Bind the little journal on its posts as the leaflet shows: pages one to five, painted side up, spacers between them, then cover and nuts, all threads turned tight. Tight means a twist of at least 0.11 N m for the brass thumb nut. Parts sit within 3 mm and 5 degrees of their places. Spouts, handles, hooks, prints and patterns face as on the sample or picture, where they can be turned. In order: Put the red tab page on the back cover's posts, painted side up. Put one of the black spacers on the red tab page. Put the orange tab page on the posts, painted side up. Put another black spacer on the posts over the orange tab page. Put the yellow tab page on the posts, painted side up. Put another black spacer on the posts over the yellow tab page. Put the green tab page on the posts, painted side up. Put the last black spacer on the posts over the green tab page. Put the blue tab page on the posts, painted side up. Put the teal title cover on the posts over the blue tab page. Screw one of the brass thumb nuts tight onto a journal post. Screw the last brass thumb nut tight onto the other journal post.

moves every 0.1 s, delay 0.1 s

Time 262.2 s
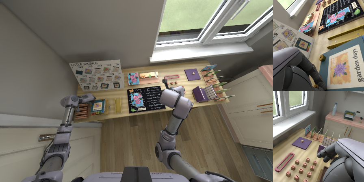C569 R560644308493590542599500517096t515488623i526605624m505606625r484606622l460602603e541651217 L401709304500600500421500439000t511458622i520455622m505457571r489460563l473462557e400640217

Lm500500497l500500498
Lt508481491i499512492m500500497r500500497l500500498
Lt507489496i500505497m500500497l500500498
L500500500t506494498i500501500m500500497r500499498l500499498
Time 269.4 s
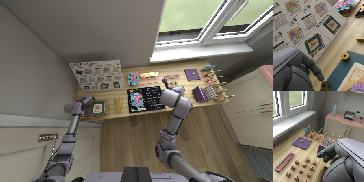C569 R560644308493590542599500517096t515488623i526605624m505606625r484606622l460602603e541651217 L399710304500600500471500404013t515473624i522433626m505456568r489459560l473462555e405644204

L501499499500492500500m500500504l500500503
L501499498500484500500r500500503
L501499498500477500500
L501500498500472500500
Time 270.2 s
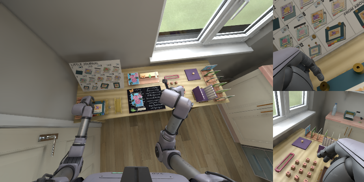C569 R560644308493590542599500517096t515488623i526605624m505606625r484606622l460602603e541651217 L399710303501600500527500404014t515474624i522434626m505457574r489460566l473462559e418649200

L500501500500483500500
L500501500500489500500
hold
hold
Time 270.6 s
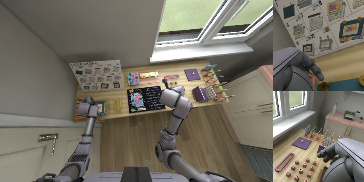C569 R560644308493590542599500517096t515488623i526605624m505606625r484606622l460602603e541651217 L399710303500600500551500414014t515474624i522434626m505457574r489460566l473462559e424651202

hold
Lt501498500i500502500
L501500500t501495500i500505500
Lt500495500
Lt500496500i500505500
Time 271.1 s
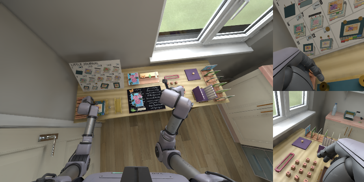C569 R560644308493590542599500517096t515488623i526605624m505606625r484606622l460602603e541651217 L399710303500600500551500414011t515472624i522435626m505457574r489460566l473462559e424651202

Lt500496500i500505500
Lt500496500i500501500
Lt500498500i500504499
Lt501491497i499510496m500500498r500499498l500500499
Lt502484494i499518493m500500497r500500497l500500497
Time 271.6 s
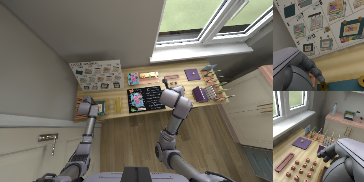C569 R560644308493590542599500517096t515488623i526605624m505606625r484606622l460602603e541651217 L399710303500600500551500414004t515467624i522440626m505457573r489460565l473462559e425651202

Lt503474489i498527487m500500497
Lt504473489i498528486m500500497r500500497
L500500500500502500500t503483493i498520491m500500497r500500497l500500498
L500500500500505500500t504482493m500500497l500500498
L500500500500508500500t504479492i498523489m500500497r500500497l500500498
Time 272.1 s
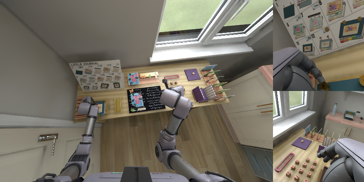C569 R560644308493590542599500517096t515488623i526605624m505606625r484606622l460602603e541651217 L399710303500600500550500413001t514465623i521441625m505456569r489460561l473462555e424651202

L500500500500509500500t504475490i498526487m500500497l500499498
L500500500500508500500t504472488i498529485m500500497r500499497l500499498
L500500499500506500500t504471486i497530483m500500497l500499498
L500499499500505500500t504472487r500499498l500499498
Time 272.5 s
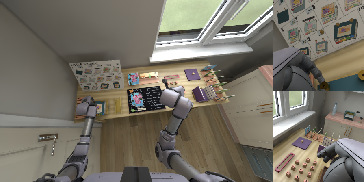C569 R560644308493590542599500517096t515488623i526605624m505606625r484606622l460602603e541651217 L399710303500600500539500408001t515465623i521442625m505456566r488460558l473462553e422651201

L500500499500505500500m500499498r500499498
L501500499500505500500
L501500499499505500500
L501500499499505499500r500498499l500499499
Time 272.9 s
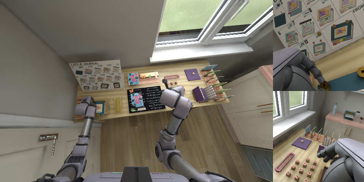C569 R560644308493590542599500517096t515488623i526605624m505606625r484606622l460602603e541651217 L399710303500600501533501406000t515464623i521442625m505455563r488458556l472461551e420650200

L500500499500499500500
hold
hold
hold
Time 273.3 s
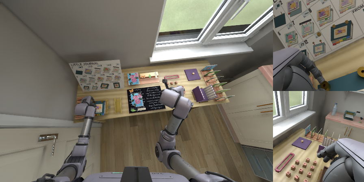C569 R560644308493590542599500517096t515488623i526605624m505606625r484606622l460602603e541651217 L399710304500600501533501406001t515464623i521442625m505455563r488457555l472460550e420650200

hold
Lt503480492i498522490
Lt501494498i500507498
Lt500501500i500499500
hold
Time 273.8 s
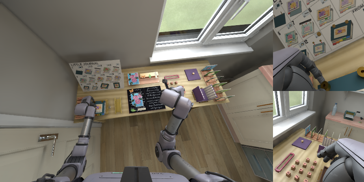C569 R560644308493590542599500517096t515488623i526605624m505606625r484606622l460602603e541651217 L399710303500600501533501406002t515465623i522440626m505455563r488457555l472460550e420650200

Lt500501500
Li500501499
Lt500503499i500498499
Lt500508500i501494499m500501504r500502503l500501503
Lt500509501i501492500m500501507r500503506l501502505
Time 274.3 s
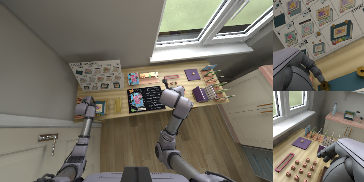C569 R560644308493590542599500517096t515488623i526605624m505606625r484606622l460602603e541651217 L399710303500600500533501406006t515468623i522437625m505455563r488457555l472460550e420650200

Lt500506501i500494501m500502507r500502507l501503506
Lt500503501i500498501m500500506r500502506l500501505
Lm500500504r500501505l500500504
Lm500499503
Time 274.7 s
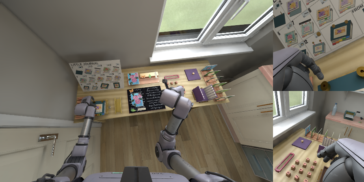C569 R560644308493590542599500517096t515488623i526605624m505606625r484606622l460602603e541651217 L399710303500600500533501406016t515475624i522431626m505457572r489460563l473462557e420650200

Ll500500502
hold
L500497500t500502500i500498500m500500501r500500501
L501484499500498500500t500505500i500495500
L503471497500495500500t501507500i501493500
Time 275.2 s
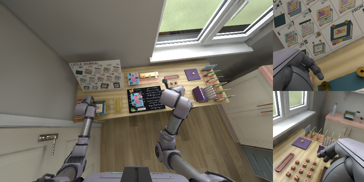C569 R560644308493590542599500517096t515488623i526605624m505606625r484606622l460602603e541651217 L399709303500600500533501406017t515476624i522431626m505456574r489460566l473462560e420650200

L505467493500489500500t500506500
L508468490500484500500
L510470488500482499500
L509472489500483499500
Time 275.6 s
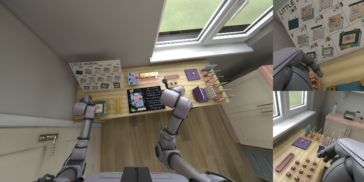C569 R560644308493590542599500517096t515488623i526605624m505606625r484606622l460602603e541651217 L401696300499600501547501412027t515483624i523424626m505456574r489460566l473462560e421650197

L505483494499489500500
hold
L500499501
hold
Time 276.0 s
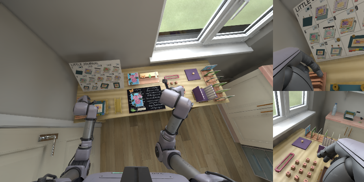C569 R560644308493590542599500517096t515488623i526605624m505606625r484606622l460602603e541651217 L404688298500600500561500421028t515483624i523424626m505456574r489460566l473462560e426651197

L500500500
hold
hold
hold
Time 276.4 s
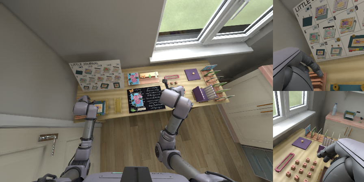C569 R560644308493590542599500517096t515488623i526605624m505606625r484606622l460602603e541651217 L404688298500600500561500420028t515483624i523424626m505456574r489460566l473462560e425651197

hold
hold
hold
hold
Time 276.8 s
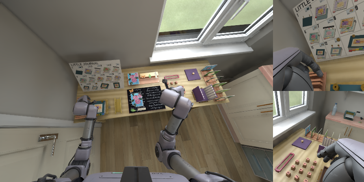C569 R560644308493590542599500517096t515488623i526605624m505606625r484606622l460602603e541651217 L404688298500600500561500420028t515483624i523424626m505456574r489460566l473462560e425651197

done
